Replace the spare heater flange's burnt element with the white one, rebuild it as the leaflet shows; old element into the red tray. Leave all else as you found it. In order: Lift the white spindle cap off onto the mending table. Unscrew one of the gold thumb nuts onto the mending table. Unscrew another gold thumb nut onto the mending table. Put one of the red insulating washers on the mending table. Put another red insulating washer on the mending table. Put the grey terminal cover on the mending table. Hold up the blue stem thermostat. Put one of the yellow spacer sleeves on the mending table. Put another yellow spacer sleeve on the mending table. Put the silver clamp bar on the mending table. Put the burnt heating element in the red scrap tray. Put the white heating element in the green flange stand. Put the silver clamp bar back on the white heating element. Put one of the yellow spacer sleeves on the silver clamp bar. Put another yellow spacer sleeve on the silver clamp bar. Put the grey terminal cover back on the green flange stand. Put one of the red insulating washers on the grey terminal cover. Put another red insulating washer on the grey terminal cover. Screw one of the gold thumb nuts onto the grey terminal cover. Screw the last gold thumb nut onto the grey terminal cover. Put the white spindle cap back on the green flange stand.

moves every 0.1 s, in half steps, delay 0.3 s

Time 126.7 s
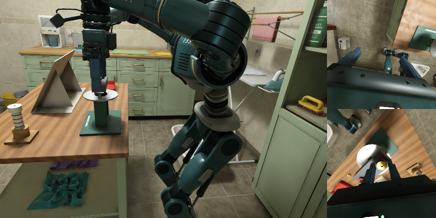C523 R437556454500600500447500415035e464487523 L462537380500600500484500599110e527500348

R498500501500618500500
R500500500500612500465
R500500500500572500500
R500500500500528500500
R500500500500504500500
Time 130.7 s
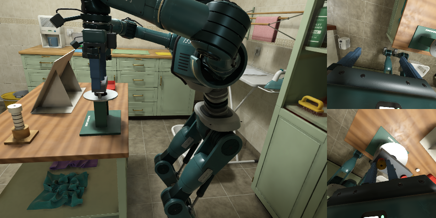C523 R437556455500600500411500546027e456509527 L462537380500600500484500599110e527500348

hold
hold
R499500498497506499500
R500500500500544500500e503488501
R500500500500588500500
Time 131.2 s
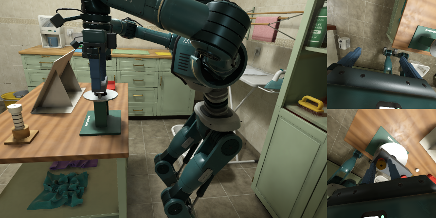C523 R437556455500600501411499546035e456509527 L462537380500600500484500599110e527500348

R500498500500610500500
R500500500500616500500
R500500500503616501500
R500500500502618499500
R500500500500618500500
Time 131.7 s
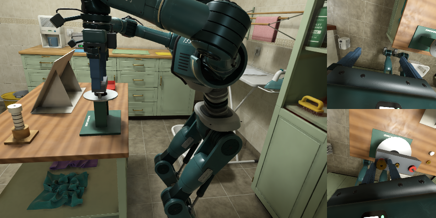C523 R437556454500600500457500590035e456506527 L462537380500600500484500599110e527500348

R500500500500616500500e505482503
R500500500501616502500
R500500500501618502500
R500500500500616500500
R500500500500618500500
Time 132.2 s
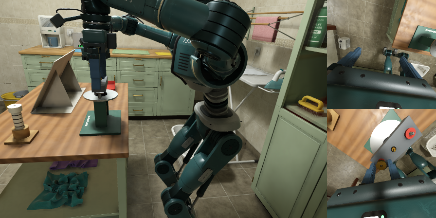C523 R437556455500600500561500579035e457502527 L462537380500600500484500599110e527500348

R500500500502616499500e508480498
R500500500502618499500
R500498500500616500500
R500500500501616502500
R500500500503618501500
